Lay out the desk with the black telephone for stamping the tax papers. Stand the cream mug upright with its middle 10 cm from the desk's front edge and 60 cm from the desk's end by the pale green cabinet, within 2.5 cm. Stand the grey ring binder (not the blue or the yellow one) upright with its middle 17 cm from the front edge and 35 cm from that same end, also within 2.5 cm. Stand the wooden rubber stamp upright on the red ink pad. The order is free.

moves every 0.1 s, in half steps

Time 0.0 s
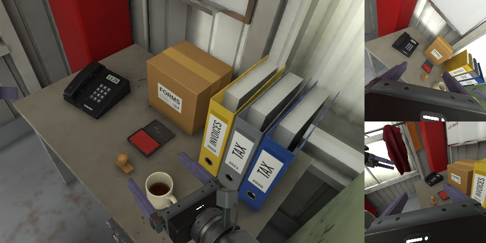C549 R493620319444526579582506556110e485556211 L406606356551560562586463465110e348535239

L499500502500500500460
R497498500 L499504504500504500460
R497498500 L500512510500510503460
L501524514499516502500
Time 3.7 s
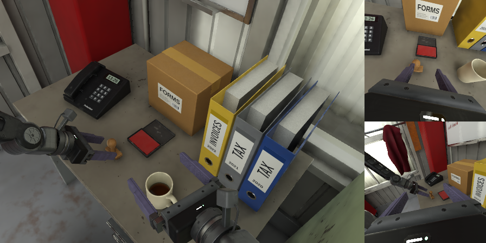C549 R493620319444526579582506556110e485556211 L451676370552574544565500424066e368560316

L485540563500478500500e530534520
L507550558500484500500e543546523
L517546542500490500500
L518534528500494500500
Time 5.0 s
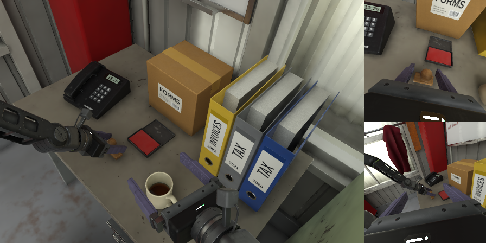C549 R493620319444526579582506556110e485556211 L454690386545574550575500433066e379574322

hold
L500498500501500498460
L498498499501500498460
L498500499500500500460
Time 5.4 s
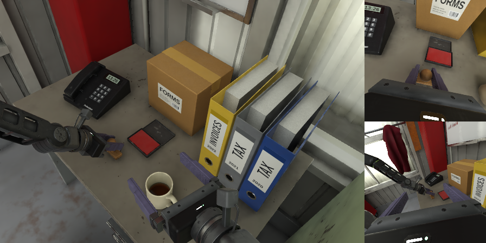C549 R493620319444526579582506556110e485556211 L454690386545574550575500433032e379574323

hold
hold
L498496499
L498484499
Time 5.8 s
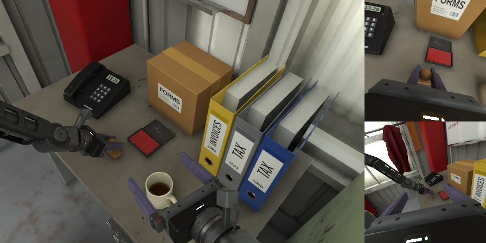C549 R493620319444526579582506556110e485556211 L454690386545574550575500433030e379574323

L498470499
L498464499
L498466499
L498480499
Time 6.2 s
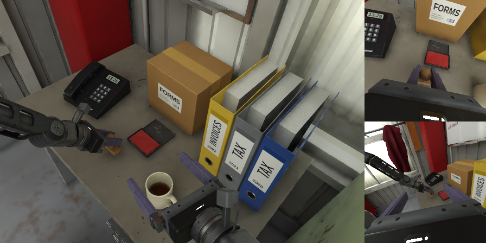C549 R493620319444526579582506556110e485556211 L454683386545574550575500433030e379569320

hold
hold
hold
L508496506
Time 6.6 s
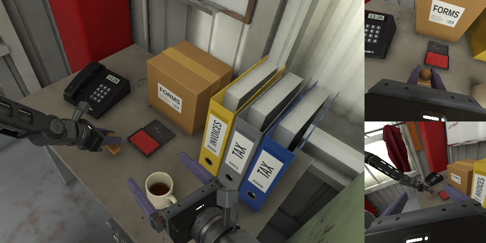C549 R493620319444526579582506556110e485556211 L454683386545574550575500433030e379568319

L521492512
L542486519
L561482524
L574486530
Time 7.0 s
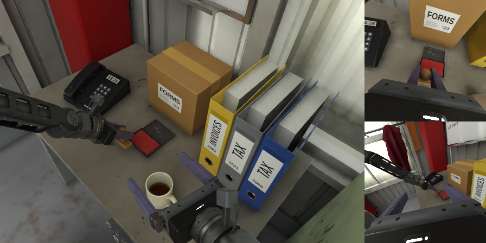C549 R493620320444526579582506556110e485556211 L463680390545574550574500433030e389570316

L578494531502502501500
L566510523
L544522516
L522524508
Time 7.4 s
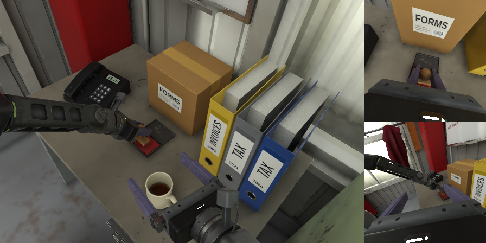C549 R494620319444526579582506556110e485556211 L478683396545574550574501432030e406580310

L507520501
L500516500
L499512502501500498532
hold
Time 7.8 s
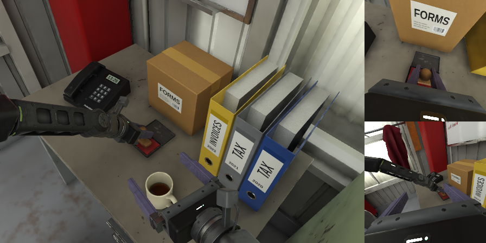C549 R493620319444526579582506556110e485556211 L479687397545574550574500433030e407584311

L498502499500500500500
hold
hold
hold
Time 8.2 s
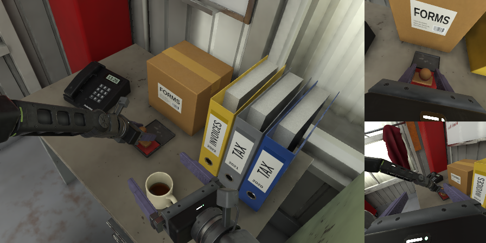C549 R493620319444526579582506556110e485556211 L480687396545574550574500433060e407584311

hold
hold
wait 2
L490484490500506500500
L482468478500514500500
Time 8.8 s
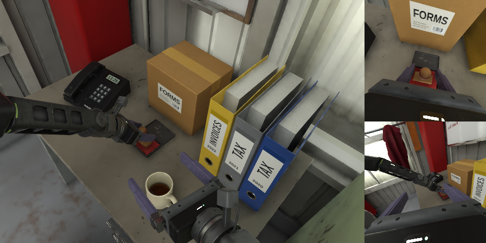C549 R494620319444526579582506556110e485556211 L479686396546574549573501431062e405582312

L471460456500522500500
L463462431500530500500
L463466413501536498500
L469472399500538497540
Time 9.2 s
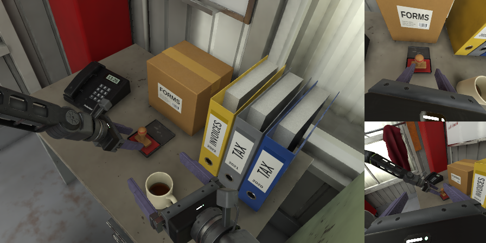C549 R493620319444526579582506556110e485556211 L472678382555573539557502418062e384570319

L481476394498538499540
L493480391498538499540
L509482391497538500540
L522484397497538500540
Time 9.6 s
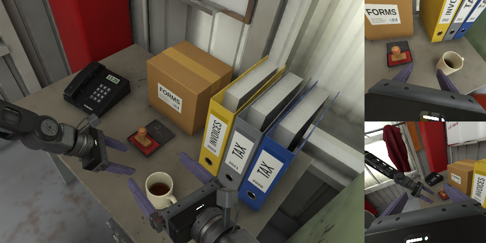C549 R493620319444526579582506556110e485556211 L471673356565573520528501404078e369565320

L539486408499534502533
L547492420497532503500
L542500446496524502500
L530506473497514500500
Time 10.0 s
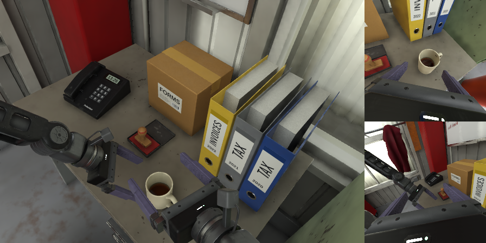C549 R494620319444526579582506556110e485556211 L480672341566575505508500400107e374564318

L520506488
L511508493500504500500
hold
hold
hold
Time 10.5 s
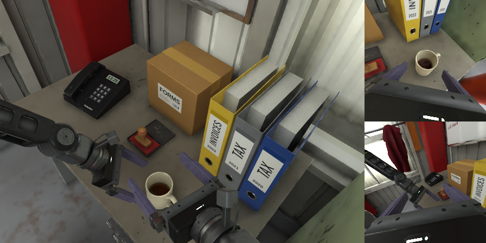C549 R493620319444526579582506556110e485556211 L482674340566575503505500400107e377566318

L509512502500502500500
L523530503500506500500
L540548502501506498500e529556524
L550558502501506498500e539568522
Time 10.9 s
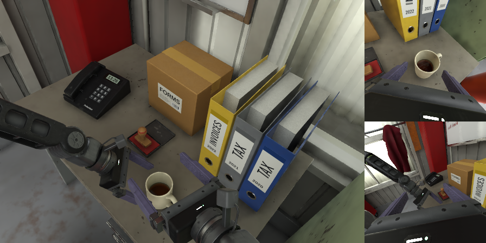C549 R494620319444526579582506556110e485556211 L488680341566575501502500400107e382573321

L546552501e542558511
L537538499e536544504
L527526499501500498500e526532500
L518520500e520522498
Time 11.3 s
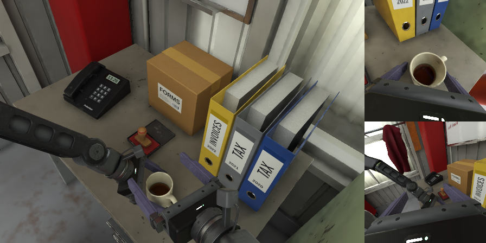C549 R493620319444526579582506556110e485556211 L497690341567575500499500400107e389584323

hold
L501502498
hold
L498498499500500500460
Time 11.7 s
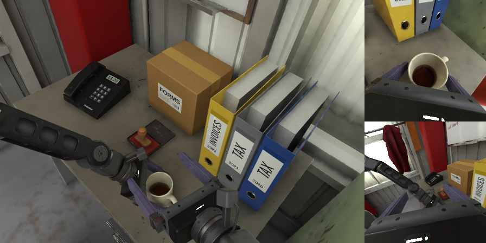C549 R493620319444526579582506556110e485556211 L498691341567574500500500400107e391585323

L498498499500500500460
L500498500500500500460
L498498499500500500460
L497498500500500500460
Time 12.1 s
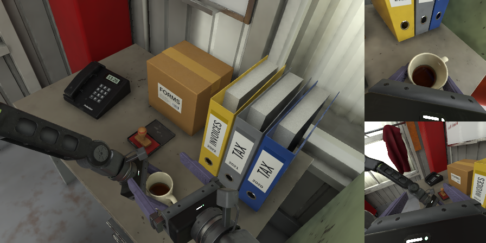C549 R493620319444526579582506556110e485556211 L498691341567575500499500400084e391585323

L497498500500500500460
L499498502500500500490
L500498500500500500490
L498496499501500498490
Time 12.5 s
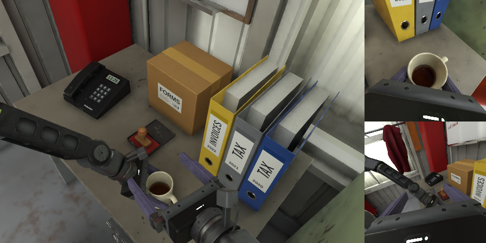C549 R493620319444526579582506556110e485556211 L498691341567575500499500400078e391585322

L498482499
L498468499
L498462499
L498464499
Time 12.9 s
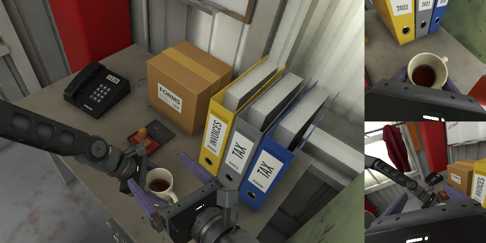C549 R493620319444526579582506556110e485556211 L498685341567574500499501400078e390581321

L498476499
L498488499
L498496499
hold
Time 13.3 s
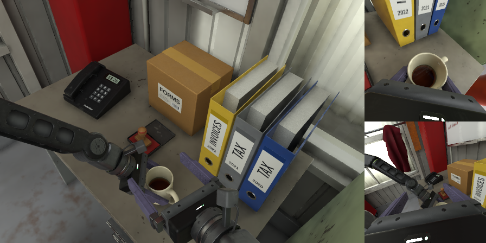C549 R493620319444526579582506556110e485556211 L498684341567574500499500400078e390579321

L497496500
L488496505498498499500
L476494514498494499500
L463494526500488500500
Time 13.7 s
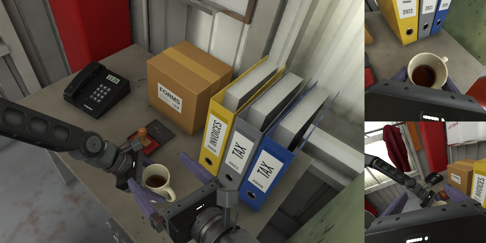C549 R493620320444526579582506556110e485556211 L495683343567574502503500400078e388579322

L448494538500482500500
L434496546500474500500
L422496555500470500500
L415496560499468502500
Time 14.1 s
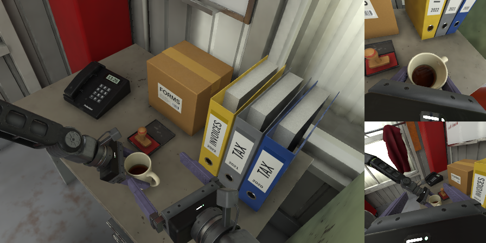C549 R493620319444526579582506556110e485556211 L482683353566574514520500402078e378575323

L412494563499466502500
L412494563500464500500
L412494563500464500500
L411494564500466500500
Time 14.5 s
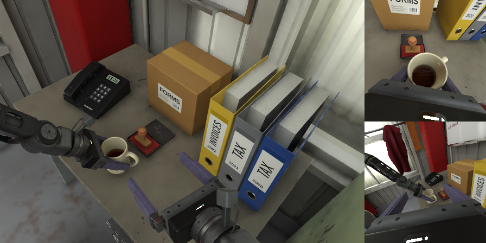C549 R493620320444526579582506556110e485556211 L460682369558574532549500413078e368570323

L411494564500466500500
L411496564500466500500
L414500561500466500500e481490495
L422506557500470500500e490498500
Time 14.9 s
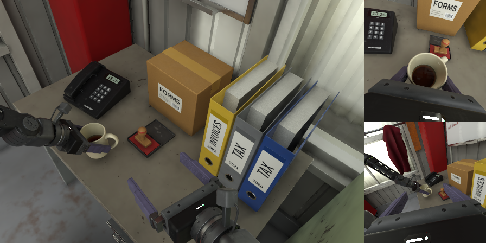C549 R493620320444526579582506556110e485556211 L441683384548574546570499428078e361568323

L432514548500472500500e491506505
L448520535502478501500e492514509
L467524522500484500500
L480522512500490500500
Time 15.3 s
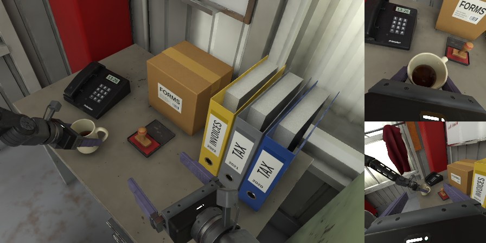C549 R493620320444526579582506556110e485556211 L431688391540575553580499440078e359571325

L488518505500494500500
L494514501500496500500
L497512500500496500528
L497506500
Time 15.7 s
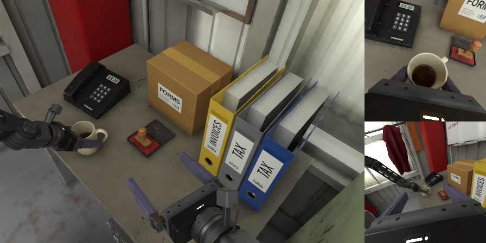C549 R493620319444526579582506556110e485556211 L430691392539575554582500443078e359574327

L497502497500500500500
hold
hold
L498500499
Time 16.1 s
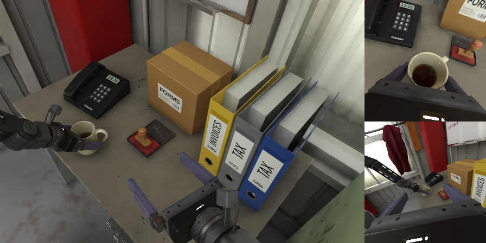C549 R493620320444526579582506556110e485556211 L430692392539575554582500442101e359575327

hold
hold
hold
hold
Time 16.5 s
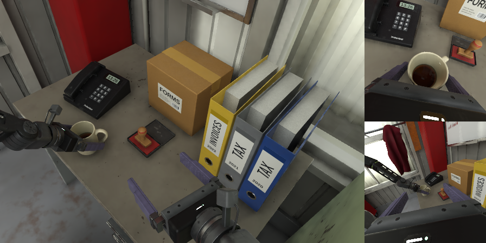C549 R493620320444526579582506556110e485556211 L430692392539575554582500442106e359575327

R510492513497506500462 L495484493
R523482532496514499500 L490466484
R539474553493520499500 L480450471
R554468570490526500500 L469440456
